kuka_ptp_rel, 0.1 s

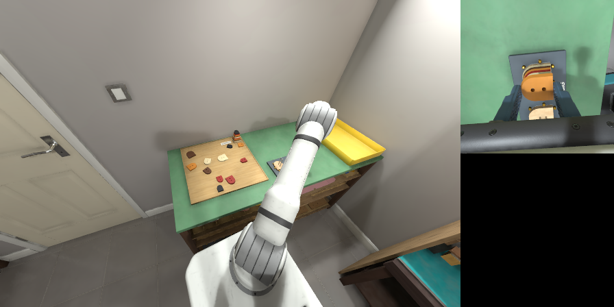R joints 56 55 66 0 59 39, 439 -573 929, 0 0 -100, -100 9 0, 46. Torso joints 544. Base. Head -25 45. Camera -3 116 1578, 64 -30 -71, -42 -91 0

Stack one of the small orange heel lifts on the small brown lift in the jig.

PTP_REL {A1 -0.08, A2 -0.16, A3 0.36, A4 0.00, A5 -0.20, A6 0.08}
GRIP(38.1)
